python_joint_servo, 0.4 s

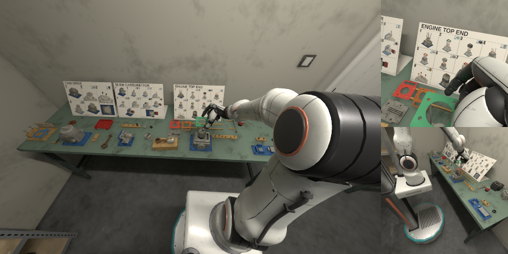R joints 7 3 130 66 34 -68, 576 105 1044, -1 50 -86, 100 1 0, 64, tips 21 8 177, 21 124 178, 9 62 105, -14 57 94, -30 55 84. Torso joints 571. Base. Head 3 49. Camera 18 161 1634, 65 3 -76, 5 -100 0
arm.servo_j([0.116, 0.059, 2.263, 1.145, 0.598, -1.185])
arm.gripper.move(0.064)
arm.move_thumb(0.021, 0.008, 0.177)
arm.move_index(0.021, 0.124, 0.178)
arm.move_middle(0.009, 0.062, 0.105)
arm.move_ring(-0.014, 0.057, 0.094)
arm.move_little(-0.030, 0.055, 0.084)
torso.move(0.571)
base.move(0.000, 0.000, 0.000)
head.move(0.053, 0.862)

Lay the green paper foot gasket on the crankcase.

arm.servo_j([0.113, 0.053, 2.263, 1.139, 0.596, -1.180])
arm.move_thumb(0.022, 0.010, 0.177)
arm.move_index(0.021, 0.122, 0.178)
arm.move_little(-0.030, 0.056, 0.084)
